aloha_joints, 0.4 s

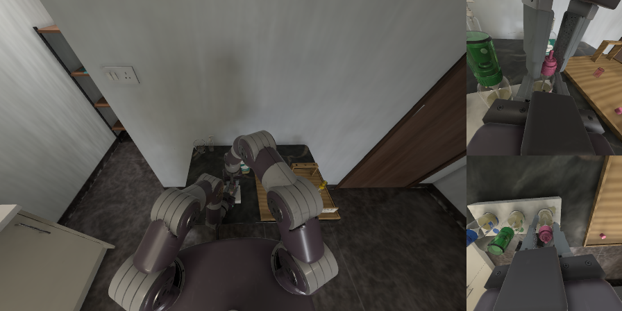R joints -19 40 32 78 0 29 17, 469 -49 132, 1 0 -100, 3 -100 0, 35. L joints -31 65 51 76 0 -91 0, 470 -52 93, 85 -50 -18, -51 -86 0, 39. Torso joints 760. Base. Head -6 49. Camera 21 -8 888, 66 -7 -75, -10 -100 0
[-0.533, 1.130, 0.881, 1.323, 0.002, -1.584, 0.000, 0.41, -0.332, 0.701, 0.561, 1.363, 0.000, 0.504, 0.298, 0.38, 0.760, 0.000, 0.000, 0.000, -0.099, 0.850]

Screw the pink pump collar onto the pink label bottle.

[-0.533, 1.129, 0.882, 1.325, 0.002, -1.584, 0.000, 0.30, -0.332, 0.698, 0.563, 1.366, 0.000, 0.500, -0.590, 0.38, 0.760, 0.000, 0.000, 0.000, -0.099, 0.850]
